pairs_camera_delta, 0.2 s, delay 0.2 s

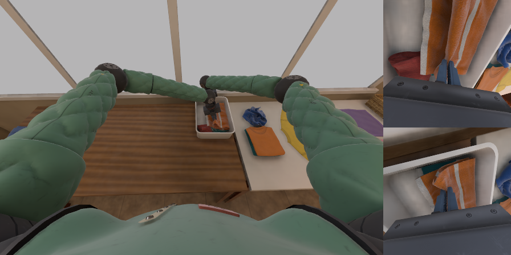R 168 -198 1044, 33 56 76, 94 -20 -27, 5. L 169 -70 937, 32 56 76, 95 -20 -25, 5. Base. Head 0 52. Camera 794, 0 -61 -80

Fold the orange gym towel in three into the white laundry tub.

R: position x=-20 y=+11 z=+15 rotation rx=-0.3 ry=-4.5 rz=+3.5 grip=-5 | L: position x=-20 y=+8 z=+11 rotation rx=-0.1 ry=-4.3 rz=+3.4 grip=-5 | base forward=+0 left=+0 turn_left=+0.0 | head pan=+0.1 tilt=-0.1
